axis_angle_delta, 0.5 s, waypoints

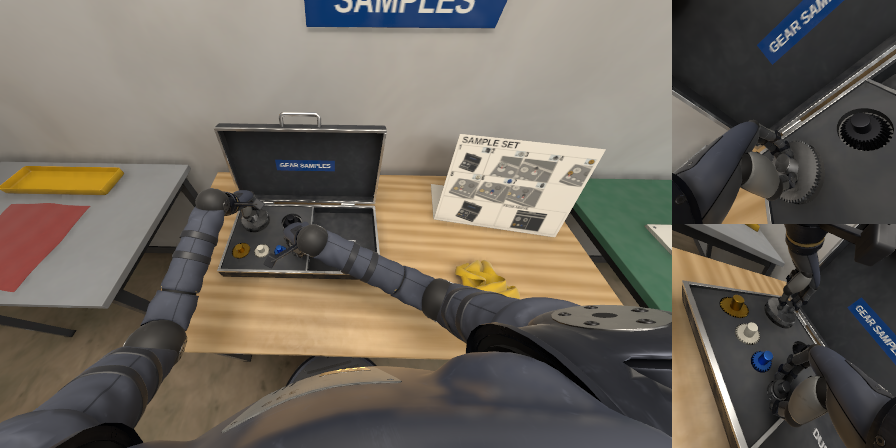R 489 31 58, 3 1 -100, 94 35 3, 25, tips 15 24 125, 25 64 126, 6 64 125, -10 43 56, -22 42 51. L 643 159 75, 4 -1 -100, -97 24 -4, 20, tips 15 -28 124, 25 -63 126, 6 -63 126, -10 -43 56, -22 -42 51. Base. Head -13 54. Camera 123 -15 682, 57 -13 -81, -22 -98 0

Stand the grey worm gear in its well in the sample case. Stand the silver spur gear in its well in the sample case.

right position: -0.1 0.0 1.2; gripper: 4.6; thumb: 0.0 -0.8 0.0; index: 0.0 1.3 -0.1; middle: 0.0 1.3 0.0; ring: 0.0 -0.2 0.4; little: 0.0 -0.1 0.3
left position: -0.1 0.0 0.3; rotation: 0.09 -0.29 0.95 0.2; gripper: 0.4; thumb: 0.2 -2.0 -0.6; index: -0.2 1.0 -0.3; middle: 0.0 1.0 -0.4; ring: 0.0 0.0 0.0; little: 0.0 0.0 0.0
base: 0.0 0.0 0.0
